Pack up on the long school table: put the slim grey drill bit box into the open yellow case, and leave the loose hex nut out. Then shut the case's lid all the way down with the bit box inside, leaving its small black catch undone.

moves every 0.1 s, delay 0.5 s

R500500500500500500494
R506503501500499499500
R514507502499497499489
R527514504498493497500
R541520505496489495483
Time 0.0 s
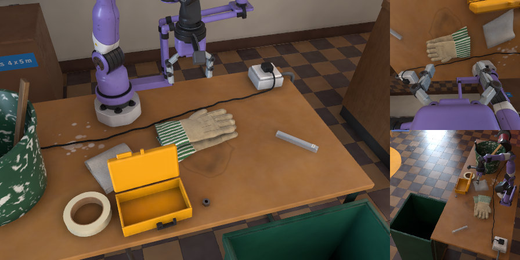C544 R498616415500600500403500474082

R549525507495485494500
R552526508494482493495
R552527508493481492500
R552527507492480492494
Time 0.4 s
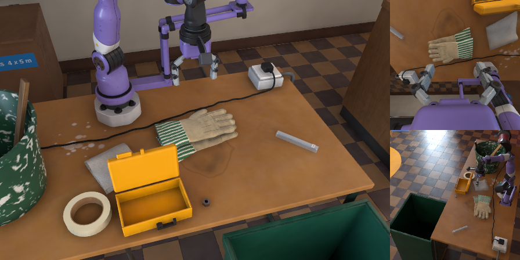C544 R503618416502600499404501471080

R551528507492480491500
R551529507493479491500
R551529507493479491500
R551530506493480491500
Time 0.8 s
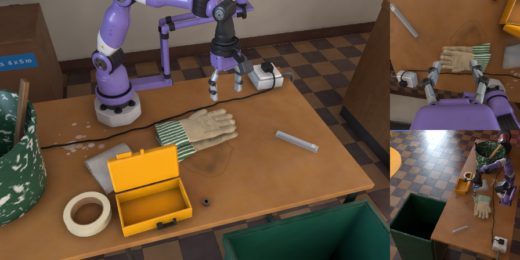C544 R524629419511599492414505448060

R548531506493481492500
R546532506493483492500
R540531504495486493500
R532528503496489495500
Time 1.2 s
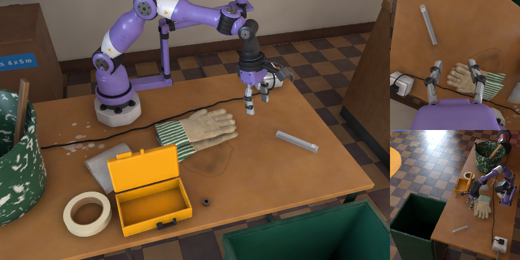C544 R547642422525596487435507424054

R522523501497492496500
R513518500498495497500
R507511500499497498500
hold
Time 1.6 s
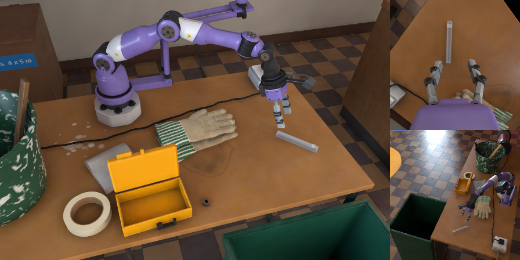C544 R568656425539591486458504409054

hold
R500501499
R502508498
R504516498499501499500
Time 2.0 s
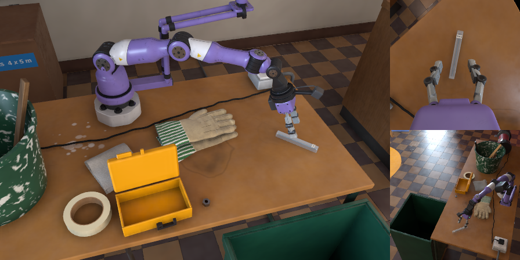C544 R576665425544589487468502405054

R504519498
R504518499499500499480
R503513499
R502508499
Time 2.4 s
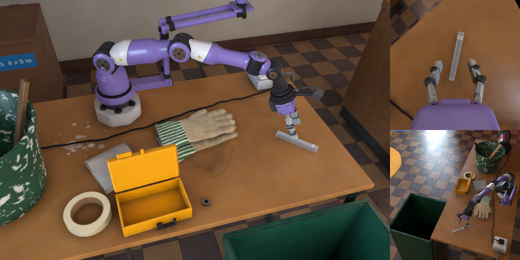C544 R577666425545589487469502405054

hold
hold
hold
R500500500500500500466
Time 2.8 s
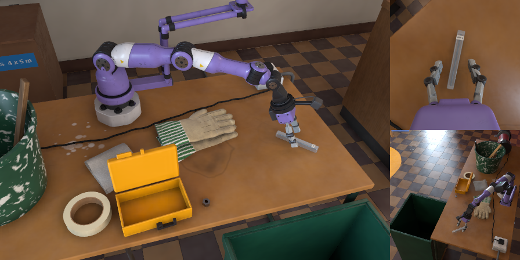C544 R578674425545588486468501405054

hold
hold
hold
hold
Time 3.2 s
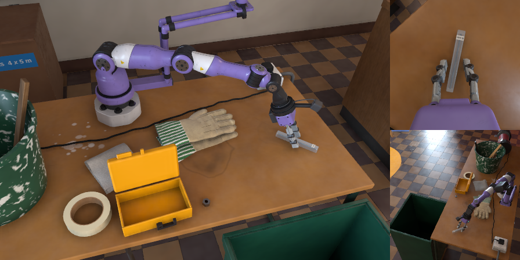C544 R579676424546588486468501405034

hold
R498490499
R496479497
R489470492500498500500
R481466487500497500500
R473468483500496501500
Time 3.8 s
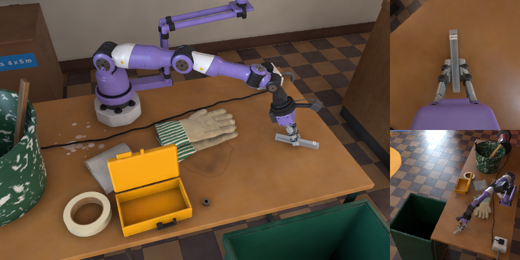C544 R579676424546588486468501405015

R466472478500495501500
R459476473501493501500
R454480470501492501500
R451485468500492501500
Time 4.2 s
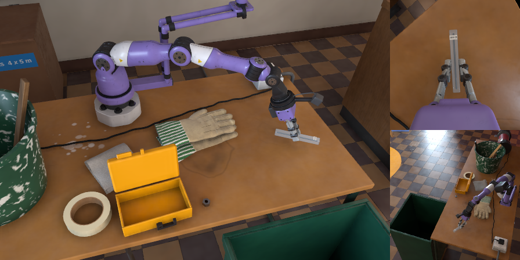C544 R576667422546588486469501405015

R449489467500491501500
R449491466500491501500
R448494466500491501500
R448496466500490501500
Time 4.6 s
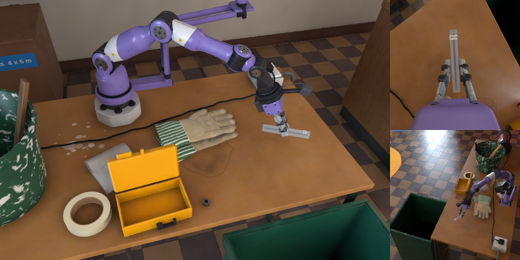C544 R562655413547588490477501403015

R448497466500490501500
R448499466500491501500
R447501466500491501500
R447503467500491501500
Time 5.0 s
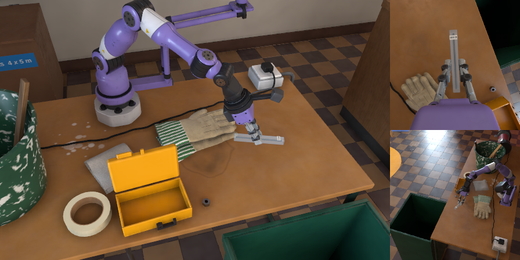C544 R539649398548588496490501401015

R446505468500492501500
R446510470499493501500
R447515473499493500500
R453522480500495500500
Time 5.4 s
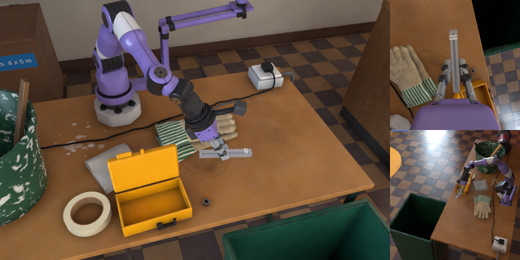C544 R516647383548588503504501400015

R462526488500497501500
R476521494500498501500
R489513499
R497507500
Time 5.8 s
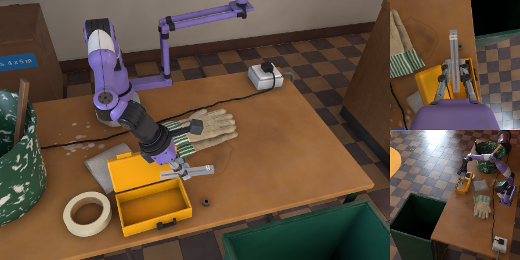C544 R493649370547588509517501401015

R499502500
hold
hold
R500508499
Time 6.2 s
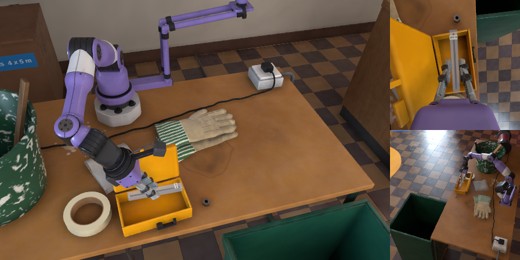C544 R476659364546588512522501403015

R499516499
R499521499
R499522499
R500519500
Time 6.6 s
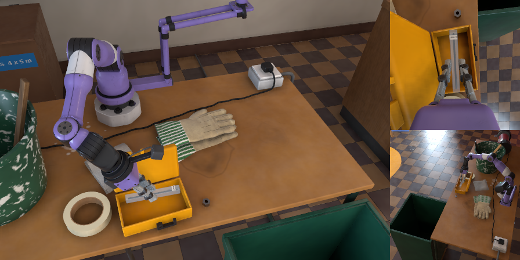C544 R475660364546588512522501403015

R500514500
R500510500
R500506500500499500515
R500503500
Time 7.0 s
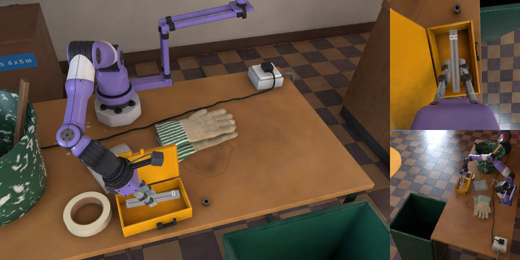C544 R475667363546588512523501403015

hold
hold
hold
hold
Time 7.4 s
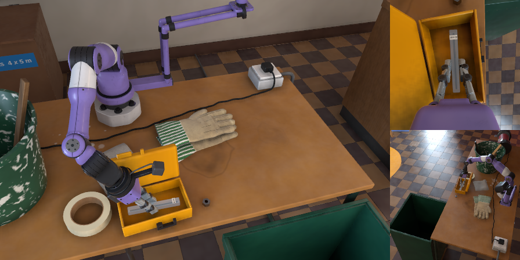C544 R475673363546588512522501403015

hold
hold
R500489500
R499477500499502500500
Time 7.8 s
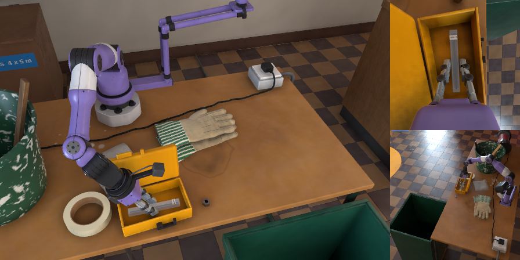C544 R475674363546588512523501403027

R499468501499509500500
R499463503500517499500
R498465503500523499500
R498472504499526499515
R498476505499527499500
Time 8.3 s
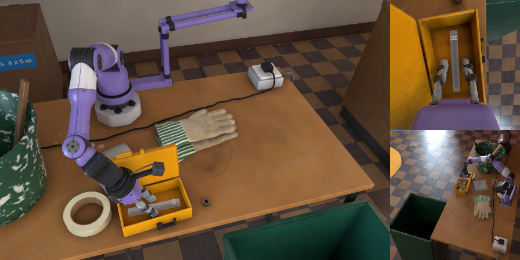C544 R475672363546588512523501403030

R497477505500527499534
R497478505500527499500
R496479506499527499540
R495480508499527499540
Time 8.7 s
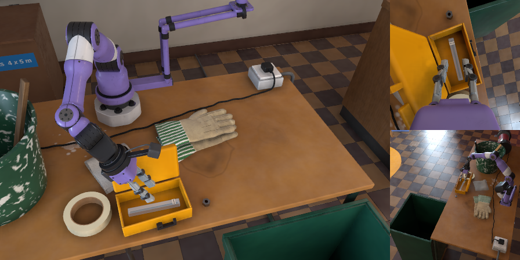C544 R474657364548588500500500400030

R494481509500527499525
R492483512500527499500
R490486515499526499500
R487492517499524499500
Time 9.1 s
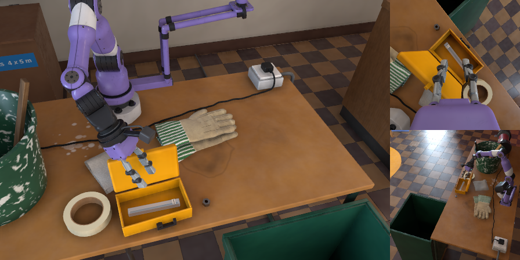C544 R473647367545587478458499409036

R486497518500522499500
R489501514500516500500
R493503509500510500500
R496503505
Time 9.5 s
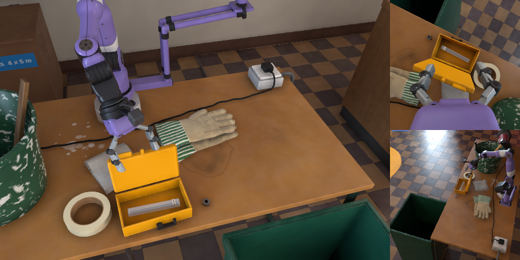C544 R470638371533586460424499435081

hold
R500500500
hold
R500501500
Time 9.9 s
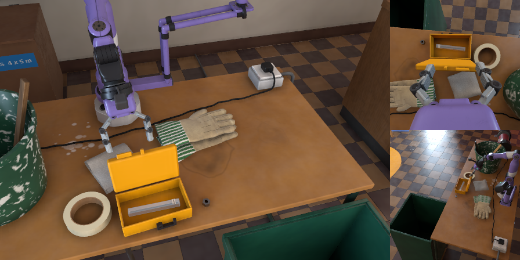C544 R464636378520584450407500463081

R501508501501500500500
R501515501501501500491
R500514501
R500510501
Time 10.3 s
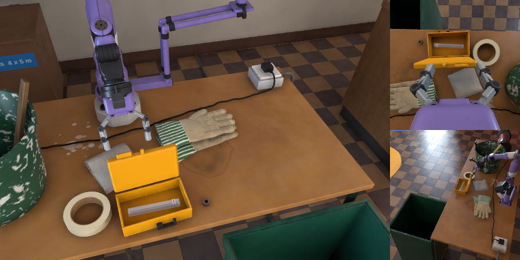C544 R463637379518584449406500466081

R500505501
R500501500
hold
R500500500501500500489
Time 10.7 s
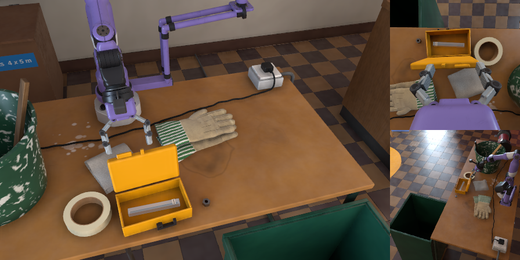C544 R464641380518585450406500467081

hold
hold
hold
hold
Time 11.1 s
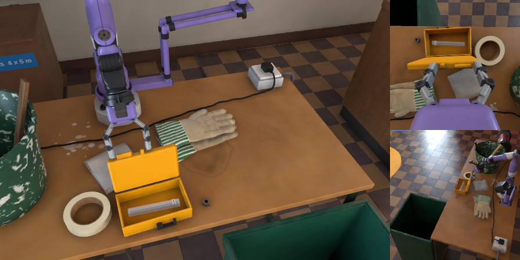C544 R464643380518585450406500467072

R500501500500500500496
hold
hold
R502500494501500501500
R504499487503499502500
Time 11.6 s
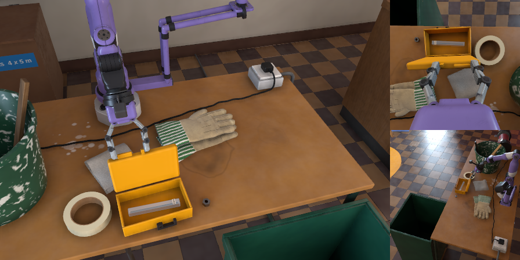C544 R464643380517585451406500467064

R507500479507499503500
R509502473509500504500
R510505470509500504500
R510509470509500503500
R510512472509500503500
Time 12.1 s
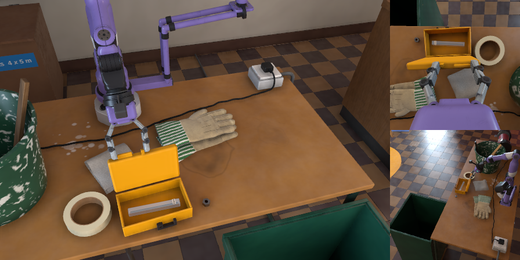C544 R464642379517586451406500467064

R509515474509500504500
R508519476509500504500
R507521478509500504500
R506524481508500504500
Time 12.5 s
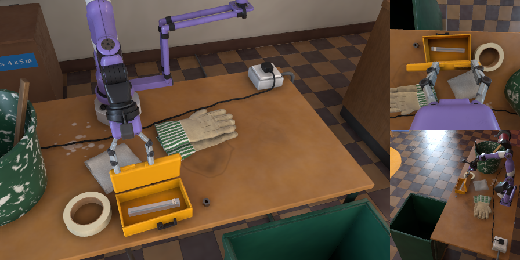C544 R468643368513592463406500466064

R505525484508500504500
R504524488508500504500
R503523490506500504500
R502520493505500503500
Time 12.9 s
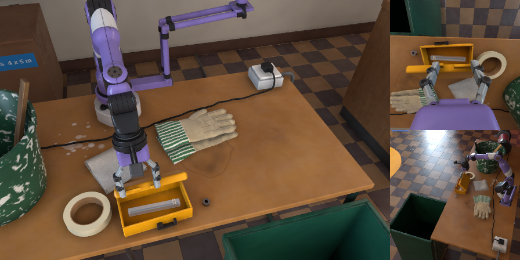C544 R472649356508597478406501467064

R501515496504500502500
R501509498502500501500
R501505499501500500500
R501503500
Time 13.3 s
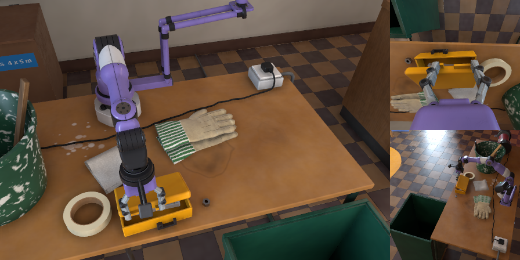C544 R474659350503600493406500467064

R500501500500500500500
hold
hold
R500500500500500500518
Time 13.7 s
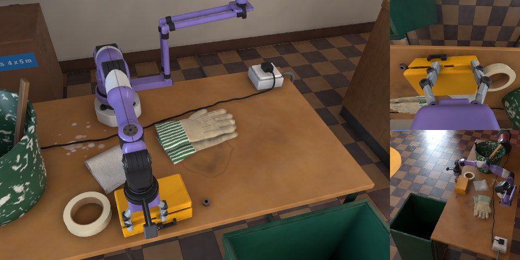C544 R475666348500600499406500467064

hold
hold
hold
hold
hold
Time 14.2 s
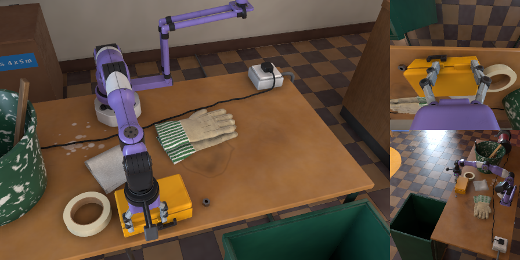C544 R475667348500600500406500467064

R500498500
R500490501499500500500
R500479502497500499500
R498469506495500498500
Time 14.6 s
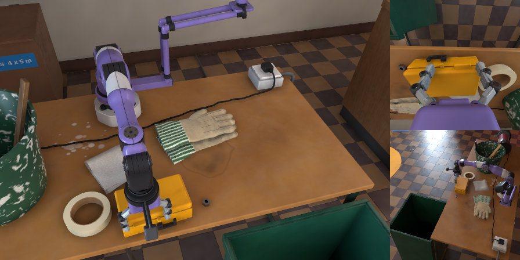C544 R475667348500600500406500467082

R496463510493500498500
R495465514493500498500
R495471517495500498500
R496481514497500499500
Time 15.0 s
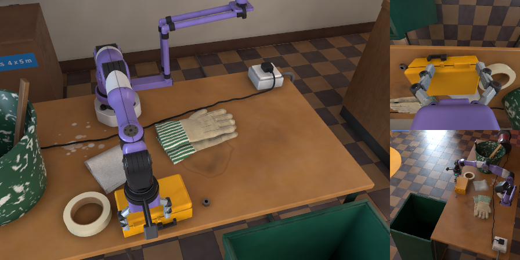C544 R475665348500600499406499467082

R497490510498500500500
R498496505
hold
hold
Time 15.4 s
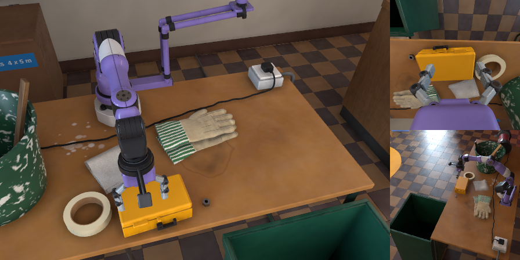C544 R473650352503599489406499467082

R500500500
hold
hold
hold
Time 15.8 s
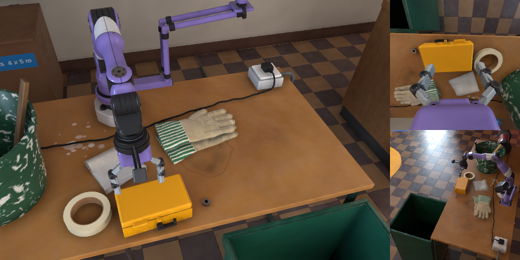C544 R472645356504599485406499467082

hold
hold
hold
hold
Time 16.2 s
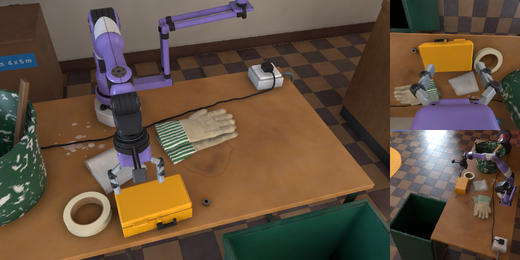C544 R472644356504599485406499467082

hold
hold
hold
hold
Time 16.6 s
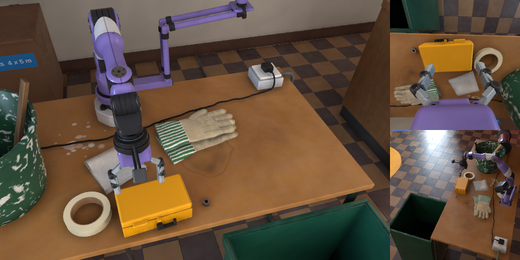C544 R472644356504599485406499467082

done
